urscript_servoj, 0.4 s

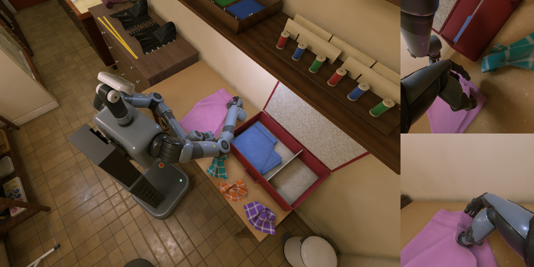R joints 42 38 -45 60 90 -21 26, 750 -174 42, 16 77 -62, 98 -20 1, 56, tips 17 10 123, 27 83 125, 6 83 125, -13 40 66. L joints 57 -3 -90 94 17 -93 80, 357 -232 63, 7 18 -98, -89 45 2, 31, tips 17 -14 123, 27 -80 125, 6 -43 75, -13 -41 67. Torso joints 660. Base. Camera -113 -524 1218, 38 28 -88, 60 -80 0
servoj([0.7311, 0.6579, -0.7828, 1.0517, 1.5776, -0.3682, 0.4624]) # right
rq_move(106) # right
set_thumb([0.017, 0.010, 0.123]) # right
set_index([0.027, 0.083, 0.125]) # right
set_middle([0.006, 0.083, 0.125]) # right
set_ring([-0.013, 0.040, 0.066]) # right
servoj([1.0014, -0.0553, -1.5733, 1.6390, 0.2920, -1.6161, 1.3992]) # left
rq_move(172) # left
set_thumb([0.017, -0.014, 0.123]) # left
set_index([0.027, -0.080, 0.125]) # left
set_middle([0.006, -0.043, 0.075]) # left
set_ring([-0.013, -0.041, 0.067]) # left
set_torso([0.660])
set_base([0.000, 0.000, 0.0000])

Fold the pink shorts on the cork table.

servoj([0.7758, 0.7440, -0.9378, 1.1315, 1.3576, -0.3481, 0.7452]) # right
set_thumb([0.017, 0.011, 0.124]) # right
set_middle([0.006, 0.084, 0.125]) # right
rq_move(171) # left
set_index([0.026, -0.079, 0.124]) # left
set_base([0.000, 0.000, 0.0006])
